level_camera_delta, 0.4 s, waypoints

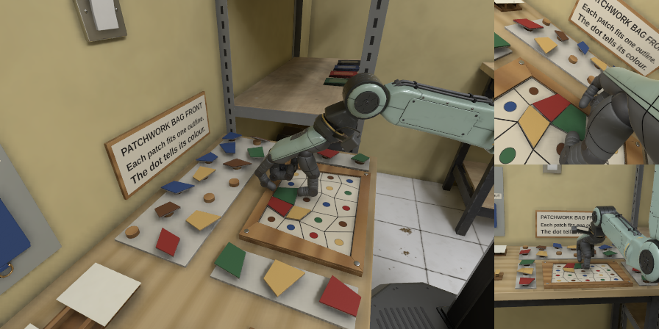R 75 382 486, -5 100 -7, -94 -2 34, 30, tips 22 23 129, 22 90 131, 8 53 81, -13 50 72. Base. Camera 384, -2 53 85, 100 4 0

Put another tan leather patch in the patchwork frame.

R500494500500500500501t500500500i500501500m500499508r500499506 B500500500
